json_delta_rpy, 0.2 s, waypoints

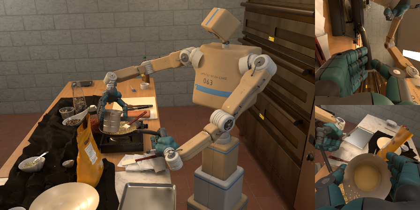R 522 -445 279, 52 65 -56, 85 -49 21, 113, tips 0 -73 180, 43 65 183, 14 65 183, -14 65 183, -43 65 183. L 401 -184 166, -55 -83 0, -1 1 100, 8, tips 0 23 180, 43 -11 183, 14 -11 183, -14 -11 183, -43 -11 183. Camera 1466 777 953, -68 -62 -38, -67 75 -3

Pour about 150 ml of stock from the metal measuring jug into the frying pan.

{"right": {"position": {"x": 0.0, "y": -0.4, "z": 1.2}, "rotation": {"roll": 0.1, "pitch": -0.6, "yaw": 0.0}, "grip": 0.63, "thumb": {"thumb_x": 0.0, "thumb_y": 22.0, "thumb_z": 1.8}, "index": {"index_x": 0.0, "index_y": -9.6, "index_z": 0.5}, "middle": {"middle_x": 0.0, "middle_y": -10.2, "middle_z": 0.8}, "ring": {"ring_x": 0.0, "ring_y": -10.1, "ring_z": 0.8}, "little": {"little_x": 0.0, "little_y": -9.5, "little_z": 0.5}}, "left": {"position": {"x": 0.0, "y": -0.2, "z": 0.4}, "rotation": {"roll": 0.0, "pitch": 0.0, "yaw": -0.1}, "grip": 0.00, "thumb": {"thumb_x": 0.0, "thumb_y": -10.7, "thumb_z": -3.1}, "index": {"index_x": 0.0, "index_y": 6.0, "index_z": -2.2}, "middle": {"middle_x": 0.0, "middle_y": 8.0, "middle_z": -3.2}, "ring": {"ring_x": 0.0, "ring_y": 8.0, "ring_z": -3.1}, "little": {"little_x": 0.0, "little_y": 6.0, "little_z": -2.2}}}
